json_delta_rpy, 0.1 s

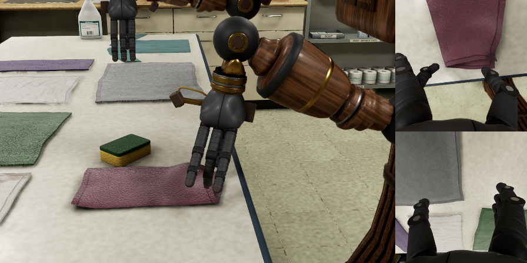R 699 -237 154, 0 0 -100, 0 100 0, 126, tips 0 -75 145, 23 74 147, 0 74 147, -23 74 147. L 516 317 50, 16 5 -99, -28 -95 -10, 84, tips 0 51 145, 23 -101 131, 0 -51 146, -23 -102 129. Camera 606 1095 433, -7 -93 -37, -100 8 -1

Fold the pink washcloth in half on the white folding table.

{"left": {"position": {"x": -1.9, "y": -0.5, "z": 5.7}, "rotation": {"roll": 0.8, "pitch": -0.7, "yaw": -2.6}, "grip": 0.68}}
